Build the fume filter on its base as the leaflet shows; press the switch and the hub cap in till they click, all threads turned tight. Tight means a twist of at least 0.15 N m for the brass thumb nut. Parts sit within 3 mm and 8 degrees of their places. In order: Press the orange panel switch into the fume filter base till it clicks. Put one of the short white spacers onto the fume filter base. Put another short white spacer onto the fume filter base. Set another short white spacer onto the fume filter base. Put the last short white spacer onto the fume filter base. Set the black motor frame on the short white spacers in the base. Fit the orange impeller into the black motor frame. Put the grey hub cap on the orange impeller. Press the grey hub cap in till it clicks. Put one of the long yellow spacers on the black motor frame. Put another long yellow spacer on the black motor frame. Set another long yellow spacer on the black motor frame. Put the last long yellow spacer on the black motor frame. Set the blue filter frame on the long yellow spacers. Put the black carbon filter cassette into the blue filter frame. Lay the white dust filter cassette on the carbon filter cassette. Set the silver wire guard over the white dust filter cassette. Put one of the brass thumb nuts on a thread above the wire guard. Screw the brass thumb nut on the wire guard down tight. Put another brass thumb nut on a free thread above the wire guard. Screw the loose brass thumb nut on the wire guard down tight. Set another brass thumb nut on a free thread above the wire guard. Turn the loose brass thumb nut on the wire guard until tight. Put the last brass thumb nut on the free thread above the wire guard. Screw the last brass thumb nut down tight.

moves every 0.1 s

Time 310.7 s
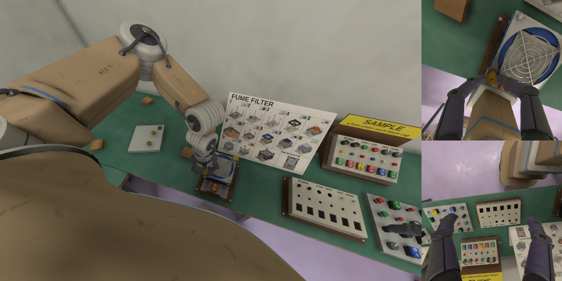C554 R609582246500600500412500547126t500426646i500574647e627503196 L494635307500600500599500511017t500517645i500483646e460536337 E528555

hold
L499499499500511500500
L499499499500519500500
L499498499500516500500e503495499
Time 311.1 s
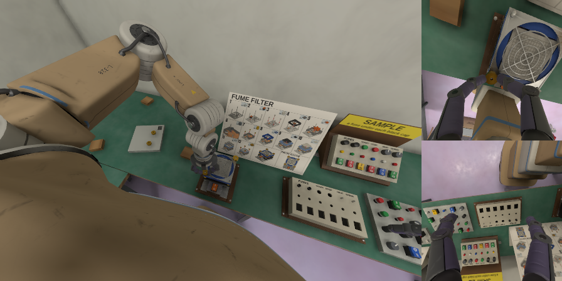C554 R609582246500600500412500547126t500426646i500574647e627503196 L494635307500600500600500497017t500517645i500483646e461535337 E528555

hold
L499499500500502500500
hold
hold
L498498500t500483493i500525489
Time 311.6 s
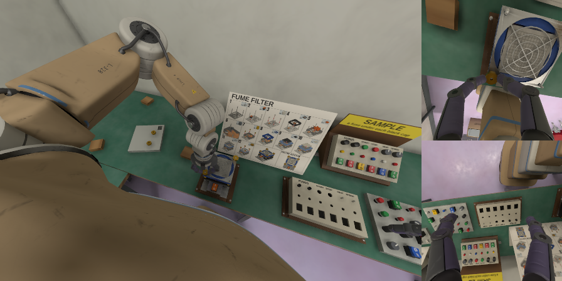C554 R609582246500600500412500547126t500426646i500574647e627503196 L494635307500600500600500492017t500517645i500483646e461534337 E528555

L498497499t500494498i500509497
Lt500501500i500499500
L499498499t500503500i500497500
Lt500504500i500495500
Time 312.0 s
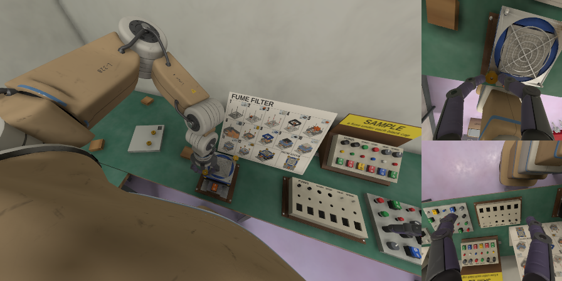C554 R609582245500600500412500547126t500426646i500574647e626503196 L493635307500600500600500491022t500519646i500481646e461534337 E528555

Lt500505500i500495500
hold
L498498500
L498493501
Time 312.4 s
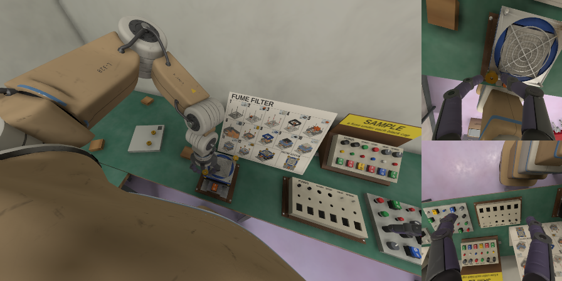C554 R609582246500600500412500547126t500426646i500574647e626503196 L493634307500600500600500491031t500524646i500476646e461534337 E528555

L495488503500498500500
L489484508500494500500
L481485515500489500500t500501500i500499500
L470489525500482500500
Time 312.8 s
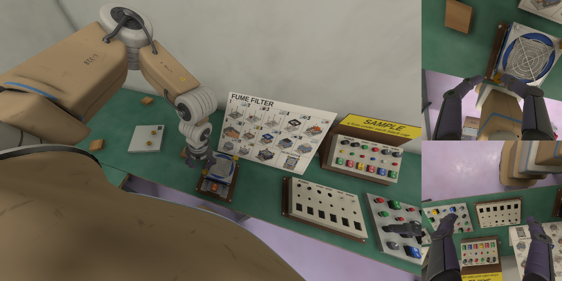C554 R609582246500600500412500547126t500426646i500574647e626503196 L488629312500600500600500502032t500525646i500476647e455529338 E528555

L459496534500476500500
L451501542500471500500e435499503
L448505545500469500500e434502497
L446507546500468500500e433511491
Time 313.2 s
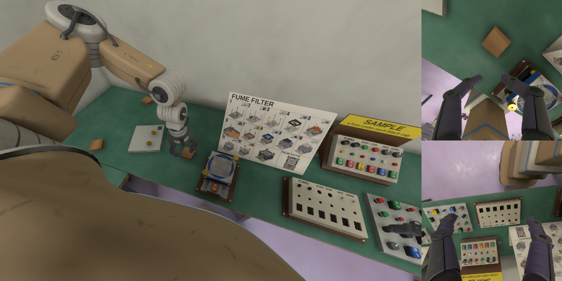C554 R609582245500600500412500547126t500426646i500574647e627503195 L469630329501600499591500542033t500525646i500475647e430529340 E528555

L445508546501467500500
L445508545501468501500
L445508547501467501500
L447507546500468500500
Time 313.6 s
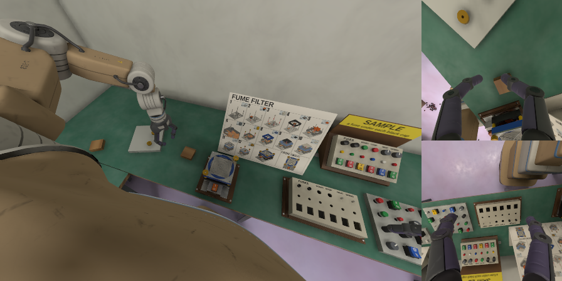C554 R610582246500600500412500547126t500426646i500574647e627503196 L447634348500600499562500578033t500525646i500475647e407534333 E528555

L449507544501469500500
L450508543501470501500
L455508539501472501500
L463509533501477501500
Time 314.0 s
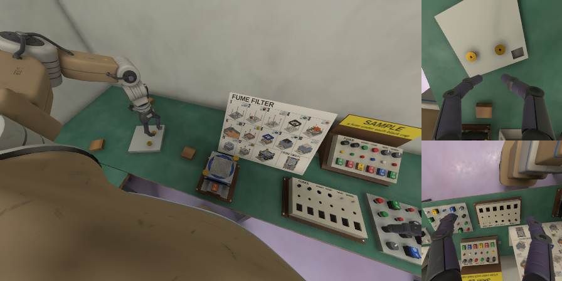C554 R610582246500600500412500547126t500426646i500574647e627503195 L428638365501600499525500597033t500525646i500475647e401536330 E528555

L472510525501482500500
L481512517501488500500
L489512510501493501500
L495510504501497501500
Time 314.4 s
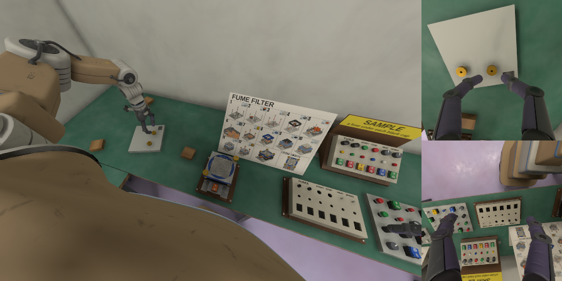C554 R610582245500600500412500547126t500426646i500574647e627503195 L421643372500600500510500599033t500525646i500475647e403540331 E528555

L498506501
L500502499
hold
hold
hold
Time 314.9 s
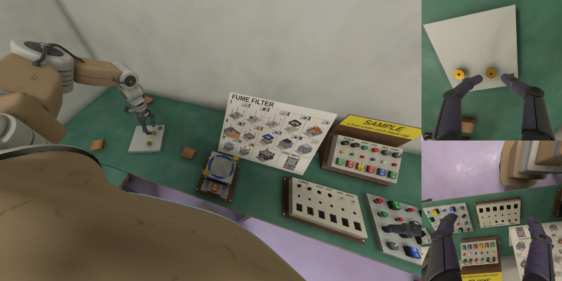C554 R610582246500600500412500547126t500426646i500574647e627503195 L420645372500600500509500600033t500525646i500475647e404541331 E528555

hold
L501498499
L502498498
hold
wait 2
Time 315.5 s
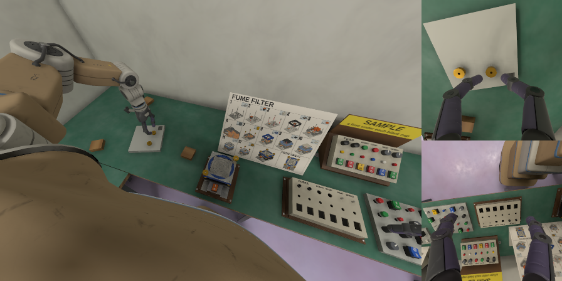C554 R610582245500600500412500547126t500426646i500574647e627503195 L421645372500600500509500600033t500525646i500475647e404541331 E528555

L500504498
L499509498
L499512498
L500510499t500495500i500505500
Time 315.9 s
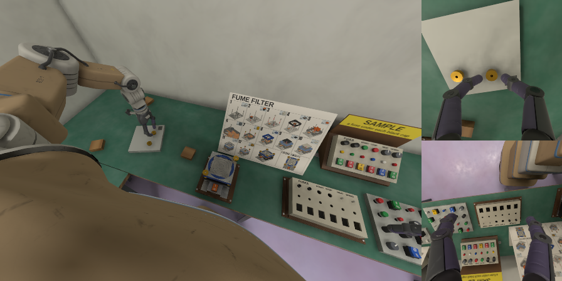C554 R610582246500600500412500547126t500426646i500574647e627503195 L420649372500600500510500600033t500525646i500475647e405543332 E528555

L500508499
L500505499500499500500t500495500i500505500
Lt500495500i500505500
L500499498500500500500t500495500i500505500
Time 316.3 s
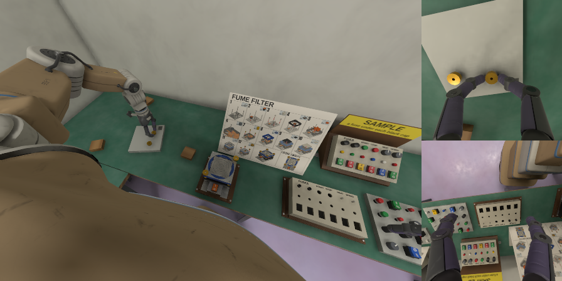C554 R610582245500600500412500547126t500426646i500574647e627503195 L420651372500600500509500600022t500519646i500481647e406545332 E528555

Lt500501500i500502500
Lt500495498i500508497
Lt500489495i500516493
Lt500484493i500522490
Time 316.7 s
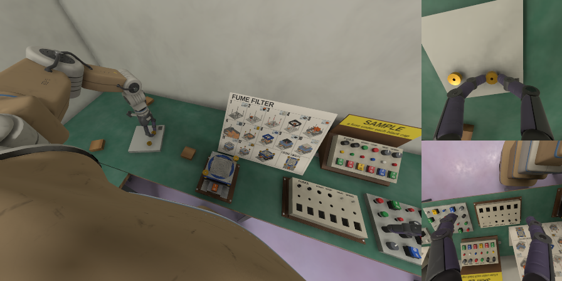C554 R610582245500600500412500547126t500426646i500574647e627503195 L420651372500600500509500600018t500518645i500483646e406545332 E528555

L500497499t500485494i500521491
L501493499
L503487498500498500500
L509479495500492500500
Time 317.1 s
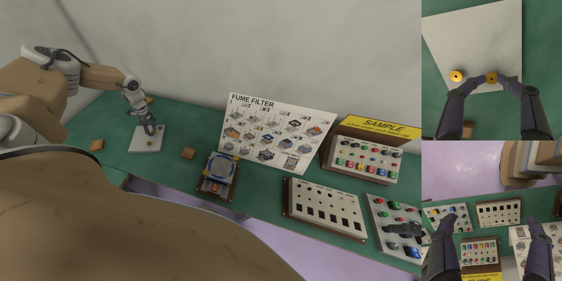C554 R610582245500600500412500547126t500426646i500574647e627503195 L421649372500600500508500600017t500517645i500483646e405544332 E528555

L517473491500485500500
L528474485500475500500
L539477480500466500500
L547481476500459500500
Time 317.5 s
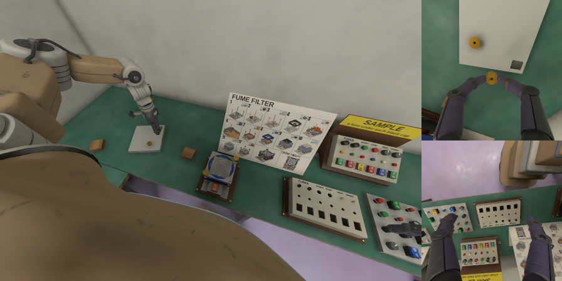C554 R610582246500600500412500547126t500426646i500574647e627503196 L434638365500600500468500595017t500517645i500483646e403540331 E528555

L550484475499456500500
L551487474499454499500
L552487473499452499500e526500512
L553487473500452500500e532499513
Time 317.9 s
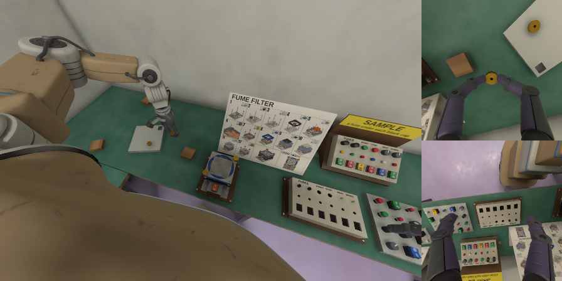C554 R610582246500600500412500547126t500426646i500574647e627503196 L455633355500600500417500556017t500517645i500483646e410540334 E528555

L552487474500453500500e539496514
L553487473499452499500e542491513
L551487474499453499500e546486511
L550487474499453500500e547488507
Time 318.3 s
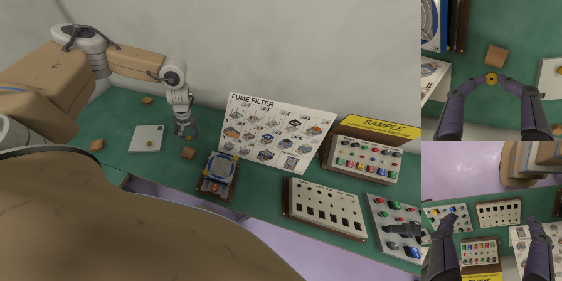C554 R609582245500600500412500547126t500426646i500574647e627503196 L476628344500600500400500493017t500517645i500483646e426537339 E528555

L549487475500454500500e550488505
Re501502501 L546490476500457499500e547490501
Re500501502 L542492478500461499500e544490498
L534495482499468499500e535495497
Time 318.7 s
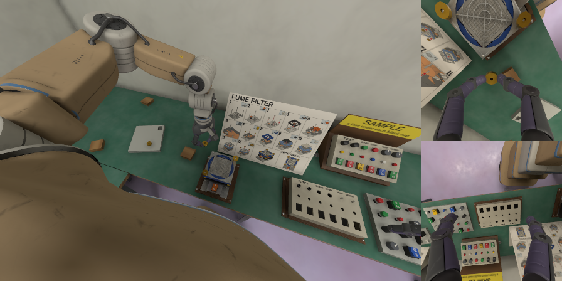C554 R609582245500600500412500547126t500426646i500574647e627503196 L493625336500600501417500444017t500517645i500483646e445532340 E528555

L526499486499474500500e529501496
L518504490500481500500
L511508494500488499500
L505508497
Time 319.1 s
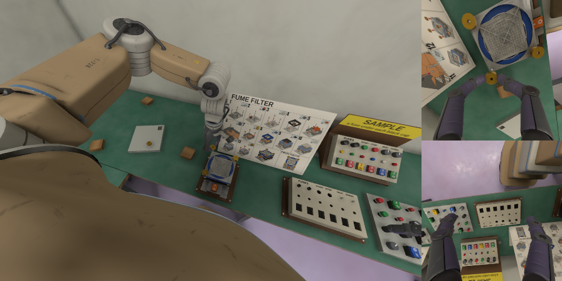C554 R609582245500600500412500547126t500426646i500574647e627503196 L502627332500600500437500423017t500517645i500483646e454534338 E528555

L500506499500498499500
L498503499
hold
L499499499
hold
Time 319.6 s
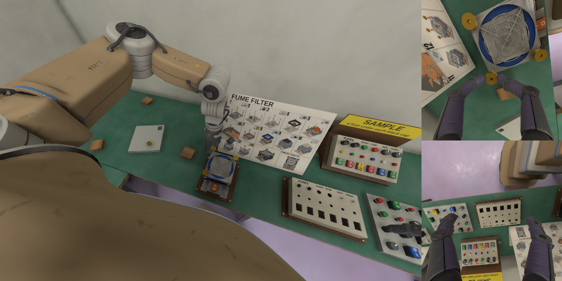C554 R609582245500600500412500547126t500426646i500574647e627503196 L502629332500600500437500422017t500517645i500483646e455535338 E528555

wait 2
L497499500
hold
L497499500
hold
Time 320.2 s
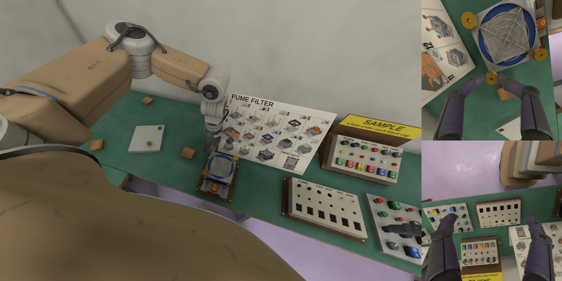C554 R609582245500600500412500547126t500426646i500574647e627503196 L502629332500600500437500422017t500517645i500483646e454535338 E528555

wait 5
L499500499
L499502499
L499504498500500501500
L499505499
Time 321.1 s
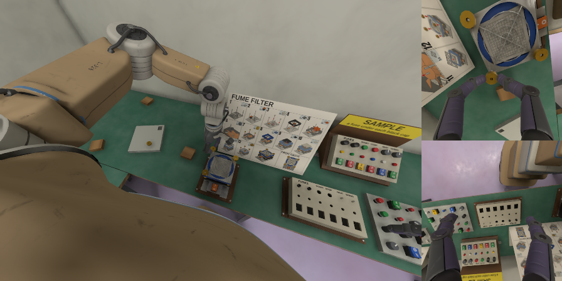C554 R609582245500600500412500547126t500426646i500574647e627503196 L502630332500600500437500422017t500517645i500483646e455536338 E528555

L499505499
L498505499
L498505499
L499504500
